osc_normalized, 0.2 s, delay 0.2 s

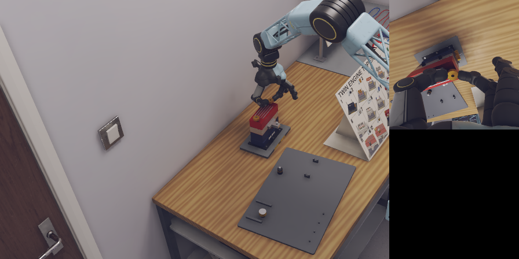R 808 -96 155, 0 0 -100, -31 -95 0, 18, tips 0 -25 158, 30 94 176, 0 17 160, -30 95 176. Camera -174 1180 1424, 58 -50 -65, -73 -66 -14

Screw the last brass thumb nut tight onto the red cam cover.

[-0.006, 0.002, 0.001, 0.008, -0.002, -0.558, 0.95, 0.000, 0.000, 0.000, 0.000, 0.000, 0.000, 0.000, 0.000, 0.000, 0.000, 0.000, 0.000]
